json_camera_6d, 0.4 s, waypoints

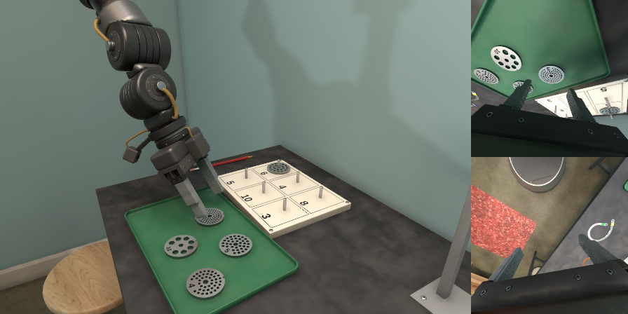R -92 140 29, 3 91 42, 30 -40 86, 110. L -49 74 580, 46 85 25, 30 -41 86, 71. Camera 356, -3 -91 -42
{"right": {"position": [-0.092, 0.140, 0.029], "rotation": [-0.954, -0.101, 0.281, 0.298, -0.404, 0.865], "gripper": 0.110}, "left": {"position": [-0.049, 0.074, 0.580], "rotation": [-0.837, 0.324, 0.442, 0.297, -0.409, 0.863], "gripper": 0.071}}

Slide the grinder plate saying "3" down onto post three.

{"right": {"position": [-0.092, 0.140, 0.028], "rotation": [-0.954, -0.101, 0.282, 0.298, -0.405, 0.865], "gripper": 0.110}, "left": {"position": [-0.047, 0.094, 0.589], "rotation": [-0.836, 0.324, 0.442, 0.297, -0.409, 0.863], "gripper": 0.071}}
